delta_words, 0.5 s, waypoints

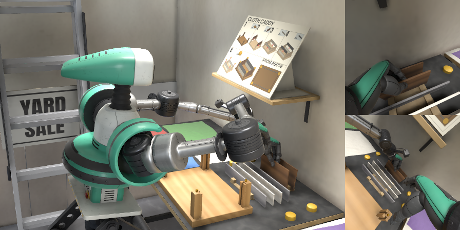R 295 617 1377, 0 100 0, 76 0 65, 96, tips 15 -12 123, 21 106 124, 4 106 125, -13 107 122, -28 104 102. L 443 762 1555, 17 89 -42, -92 -1 -39, 0, tips 15 -39 124, 20 -53 125, 4 -54 125, -13 -54 122, -29 -53 110. Base. Camera 1660, 1 34 94, 100 -2 0

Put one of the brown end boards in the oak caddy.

R left 1 near 1 tipaway 0 L up 14 tipright 1t506461478i500521489m501509495r501507497l502503499 B500500500
